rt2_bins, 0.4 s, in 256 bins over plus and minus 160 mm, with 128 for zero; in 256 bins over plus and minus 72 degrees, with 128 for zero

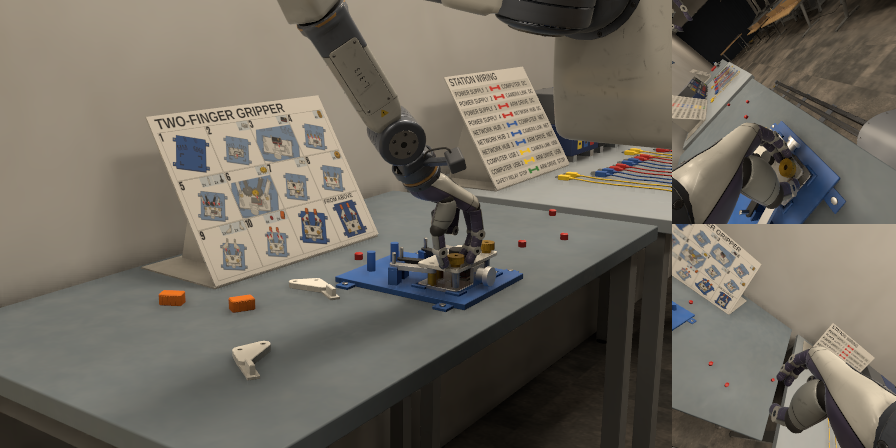R 340 -500 1130, 0 0 -100, 100 0 0, 33, tips 15 23 124, 24 71 125, 7 70 125, -10 40 66, -21 39 60. L 359 -28 864, 0 0 -100, 17 99 0, 31, tips 16 -24 124, 23 -70 125, 6 -69 125, -10 -40 62, -22 -39 56. Base. Camera -401 1024 1233, 67 -70 -24, -72 -69 -2

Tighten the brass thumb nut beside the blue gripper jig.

0 128 128 128 128 128 128 168 128 128 128 128 128 128 128 128 128 128 128 128 128 128 128 127 127 130 128 128 142 174 128 128 128 128 128 128 128 128 128 128 128 130 129 128 131 128 128 128
